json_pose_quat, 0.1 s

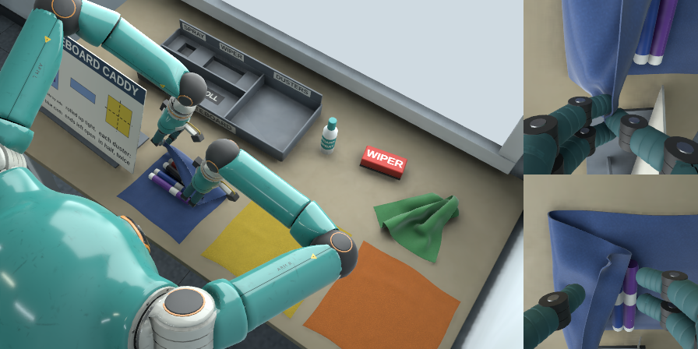R 404 37 66, 1 35 -94, -100 -1 -1, 40, tips 0 -29 145, 12 28 147, -12 28 147. L 444 189 92, -16 34 -93, -99 0 17, 0, tips 0 4 145, 12 -5 147, -12 -1 146. Base. Camera -84 -482 1264, 43 30 -85, 61 -79 3
{"right": {"position": [0.404, 0.037, 0.066], "rotation": [0.130, -0.701, 0.690, 0.124], "gripper": 0.040, "thumb": [0.000, -0.029, 0.145], "index": [0.012, 0.028, 0.147], "middle": [-0.012, 0.028, 0.147]}, "left": {"position": [0.444, 0.189, 0.092], "rotation": [0.065, -0.685, 0.703, 0.181], "gripper": 0.000, "thumb": [0.000, 0.004, 0.145], "index": [0.012, -0.005, 0.147], "middle": [-0.012, -0.001, 0.146]}, "base": [0.000, 0.000, 0.000]}

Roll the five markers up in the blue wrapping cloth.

{"right": {"position": [0.405, 0.037, 0.066], "rotation": [0.129, -0.700, 0.690, 0.132]}, "left": {"position": [0.451, 0.189, 0.094], "rotation": [0.051, -0.682, 0.704, 0.192], "thumb": [0.000, -0.022, 0.129], "index": [0.012, 0.018, 0.135], "middle": [-0.012, 0.018, 0.135]}}
